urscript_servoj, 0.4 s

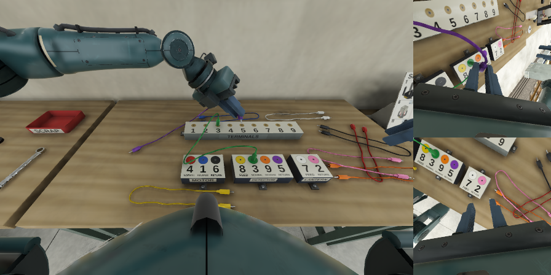R joints 118 100 -88 118 109 -99 -19, 326 -415 214, 26 24 -93, 67 -74 0, 30. L joints 108 25 -99 100 123 -45 36, 431 -86 202, 0 -70 -72, -49 -62 61, 14. Torso joints 349. Base. Head 0 46. Camera 110 0 429, 70 0 -72, 0 -100 0
servoj([2.0679, 1.7440, -1.5284, 2.0535, 1.8948, -1.7362, -0.3283]) # right
rq_move(187) # right
servoj([1.8923, 0.4321, -1.7230, 1.7403, 2.1508, -0.7805, 0.6359]) # left
rq_move(224) # left
set_torso([0.349])
set_base([0.000, 0.000, 0.0000])
set_head([-0.0001, 0.7980])

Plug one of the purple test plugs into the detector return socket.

servoj([2.0677, 1.7452, -1.5284, 2.0539, 1.8951, -1.7357, -0.3292]) # right
servoj([2.0503, 0.2249, -1.8622, 1.8134, 1.8238, -0.5193, 0.8676]) # left
rq_move(254) # left
set_head([0.0022, 0.7969])
